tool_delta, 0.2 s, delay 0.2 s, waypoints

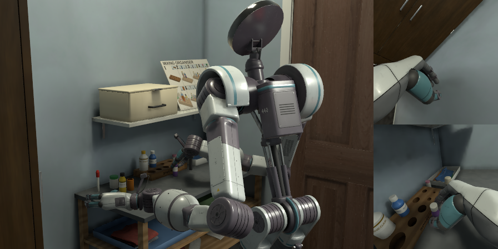R -60 648 2239, -59 74 31, 45 -1 89, 34, tips 21 31 153, 30 86 154, 6 84 155. L -380 620 1647, -77 18 62, 64 9 77, 22, tips 21 -37 154, 30 -80 155, 6 -79 155. Base. Camera 718, 0 19 98, 100 0 0

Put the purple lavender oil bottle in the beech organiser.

R500500500501500499492t500504500i500496500m500495500 L500500500500500501501t500500500i500500500m500501500 B500500500
